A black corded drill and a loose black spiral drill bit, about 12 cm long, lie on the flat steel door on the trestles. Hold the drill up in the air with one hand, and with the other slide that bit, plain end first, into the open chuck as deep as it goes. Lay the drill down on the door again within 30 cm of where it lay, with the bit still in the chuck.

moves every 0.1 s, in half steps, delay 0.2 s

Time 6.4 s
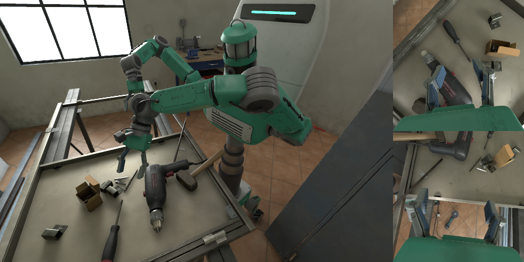C535 R436599436519578441405499468106e447551550 L448611351477583449404489526058e543546365

R484508507506506500500 L458560565512488486500e421584556
R491504505506504502500 L462572545506494492500e438582546
R497504501504504502500 L470572526
R500502500 L479560513
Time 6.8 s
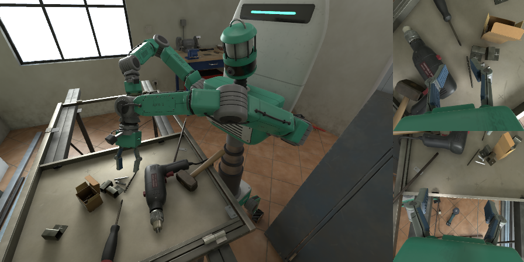C535 R432601437516581443404500473106e447551549 L439622366493590457401500515049e528561373

R502500501502502501500 L486540507
L494518504
R504496500
hold
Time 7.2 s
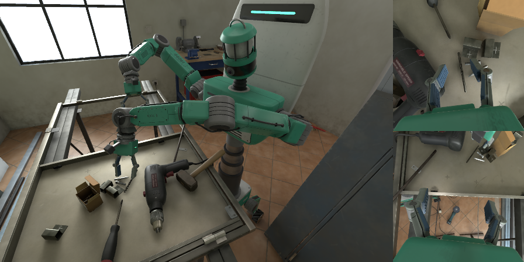C535 R431603438515582444403500475106e447550549 L434634368494590457401500515049e521572378

R503496499
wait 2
R504494500 L506496500
R506494500 L509494499
hold
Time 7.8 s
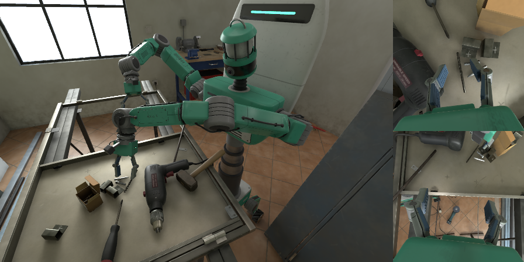C535 R431602437515582445403500475106e448549548 L434634369493590456401500515049e521573379

R504496500
hold
hold
L504500510500500500471
L507504520
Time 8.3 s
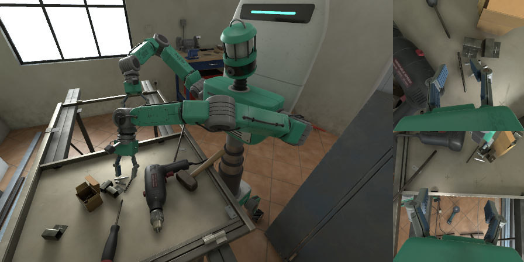C535 R432602437515582444403500475106e448549548 L434633369493590456401500515049e522572378

L506514522
L504522517
L504530510
L505532504
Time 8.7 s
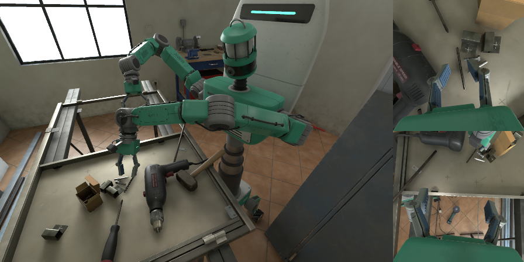C535 R432602438515582444403500475106e448549548 L434636372493590456401500515026e521572379

L504530500
L505526498
L504518500
L504512500
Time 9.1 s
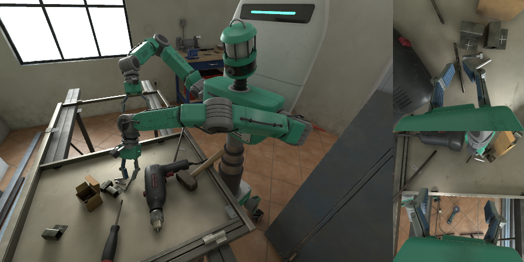C535 R432602437515582444403500475106e448549548 L434643373494590456401500515020e520574380

hold
hold
hold
L503498499500500500480
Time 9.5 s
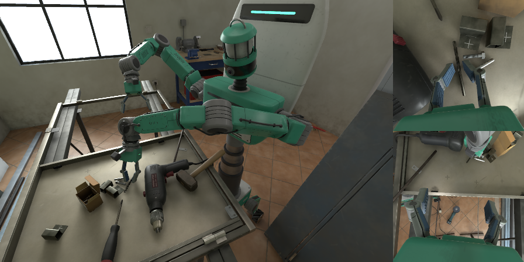C535 R432602437515582444403500475106e448549548 L435645373493590456401500515020e520576379

hold
hold
hold
hold
hold
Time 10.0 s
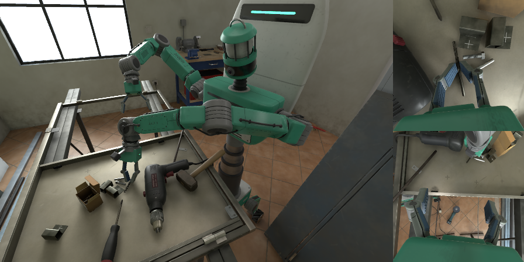C535 R432602437515582444403500475106e448549548 L434646373494590456401500515007e520576380

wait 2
L504482500
L504464500
L512440492e509482493
L519424484
L524408473
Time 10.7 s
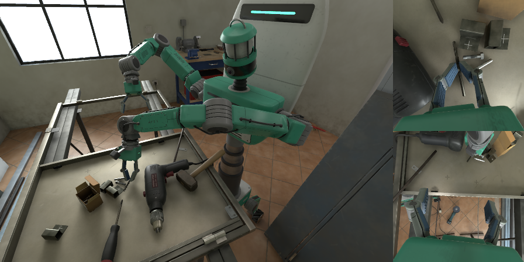C535 R432602437515582445403500475106e448549548 L434642373493590456401500515007e520574380

R505496498 L528402468
R510500487502500501500 L536402461500496500500
R518506471 L543410453500494500500
R530512443506500502500e492474436 L555426440500490500500e537464463
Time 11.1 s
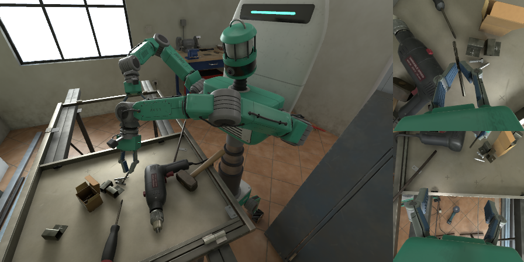C535 R432602437515582444403500474106e448549548 L438625368493590456401500515007e526564376

R542518420508500501500e494464409 L564442429500486500500
R549520406507500503500e499460392 L570458419500482500500
R550522404507500503500e503466387 L571470417498480499500
R551522406507500503500e508474385 L573474417498478499500
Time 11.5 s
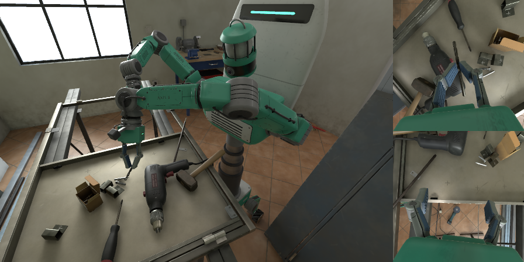C535 R437605427514584448403500474106e447543536 L448609356496590456400499509007e536554367

R549522406507500503500e512482382 L572476419499478497500
R548522405507500503500 L570476419499480497500
R548522405507500503500e533486377 L570476419498480499500
R546522404506500502500e546488376 L572476419498480499500
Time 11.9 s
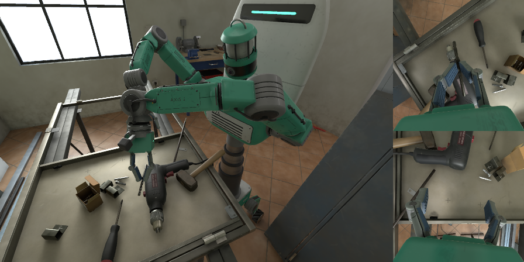C535 R447610406512588454403500474106e450536511 L463604338503589455400500494007e546548357

R543522405504500502500e549498382 L575476418498480499500
R536522411502502501500e534514397 L573476417498478499500
R532522416502502501500e531522404 L570476419498478499500
R527520418e533524410 L569476422498480499500
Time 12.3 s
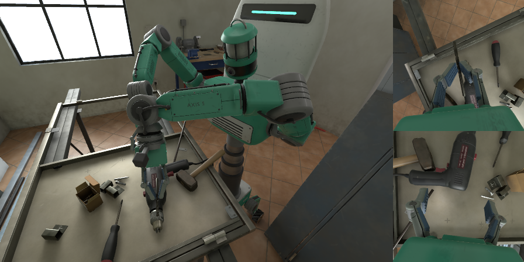C535 R455616386511590458404500474106e458533486 L477600320510589455402500479007e557545349

R525518424e527530418 L564476429498482499500
R518514440 L550482447498486499500
R512508460 L531488467498490499500
R503502482 L513490488
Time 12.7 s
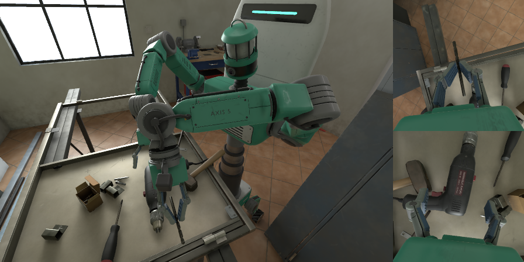C535 R462621368511591460403501474106e465538468 L491596303516589457406500465007e566544343

L504492500
hold
hold
hold
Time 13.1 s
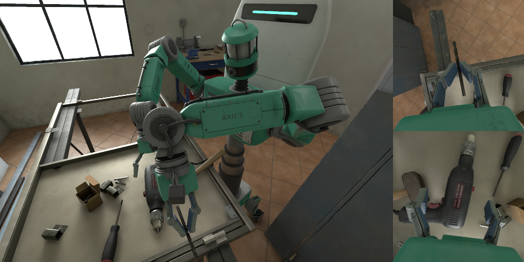C535 R463623362511591460403500474106e466541463 L495594298518588457408500461007e568544342

hold
R500496504 L500498506
R500496506 L497498507
L498496506
hold
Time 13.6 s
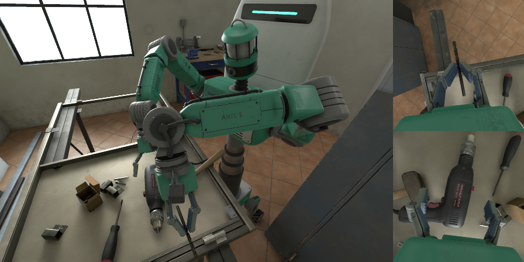C535 R463623362511591459403500475106e466540463 L495595298518588457408500461007e568544342

hold
R501514498507500503500
R500534494514500503500
R503554488519500506500
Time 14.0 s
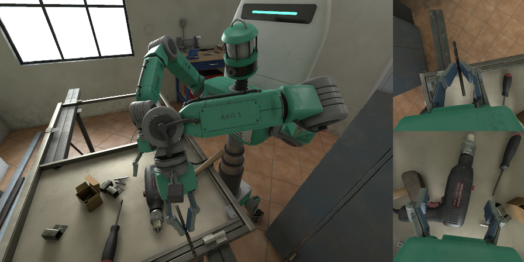C535 R463623362511591459403500475106e466540463 L495594298518588457408500461007e568544342

R503566488521500506500
R503564493517500505500e509548447
R501554498509500504500e497540464
R499542502
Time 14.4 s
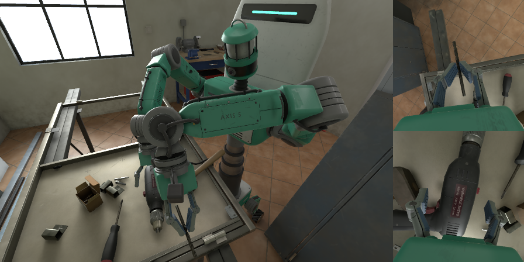C535 R463635360507596473403500474106e470546453 L495594298518588457408500461007e568544342

R500532504
R500518504
hold
hold
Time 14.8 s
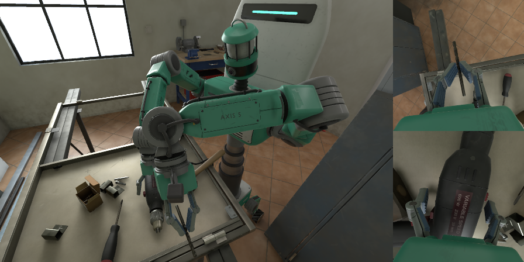C535 R463644359506597476403500474106e470552448 L495594298518588457408500461007e568544342

R501496503500500500460
R501496503500500500460
R501496503500500500460
hold
R499496502498500499460
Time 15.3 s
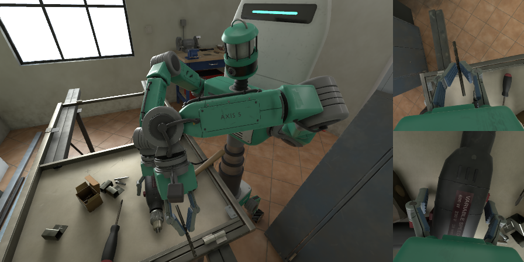C535 R463645359506597476403500474105e470552448 L495594298518588457408500461007e568544342

R499496502498500499460
R500496504500500500490
R500496504500500500490
R500496504500500500490
hold
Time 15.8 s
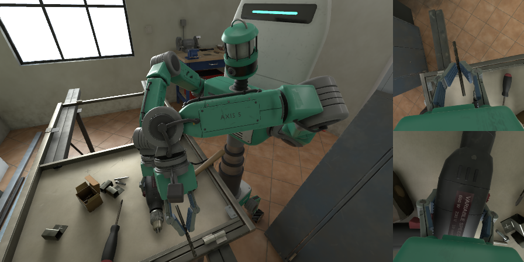C535 R463645359506597475403500474075e470552448 L495594298518588457408500461007e568544342

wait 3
R500482504
R501466503
R499442502
R501424503
R500428504
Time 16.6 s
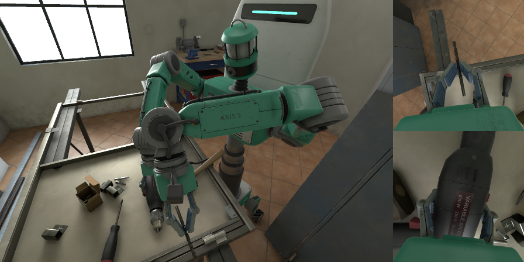C535 R463644359506597476403500474075e470551448 L494595298518588457408500461007e568544342

R501436507
R500456506
R500474504
hold
